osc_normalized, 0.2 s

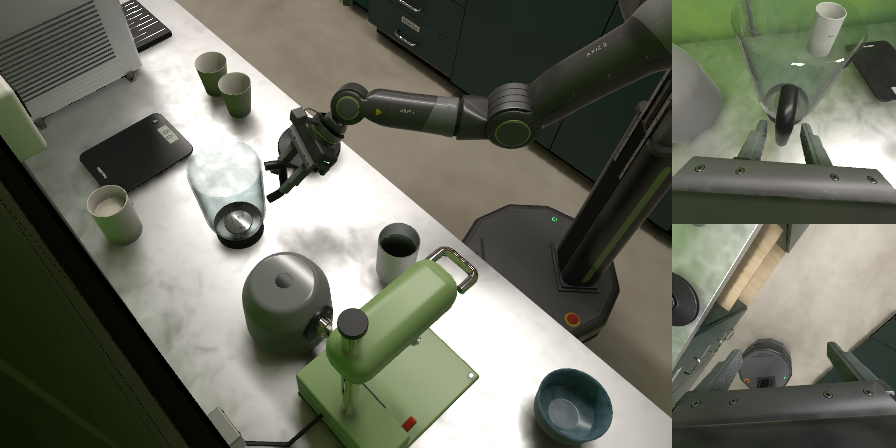R 642 -235 238, 0 0 -100, 0 -100 0, 110. L 751 257 130, 64 33 -69, 45 -89 0, 43. Camera 593 963 1034, 4 -55 -83, -100 -6 -1

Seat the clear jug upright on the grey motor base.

[0.000, 0.000, 0.000, 0.000, 0.000, 0.000, -1.00, 0.077, 0.040, -0.040, 0.000, 0.000, 0.000, 0.23]
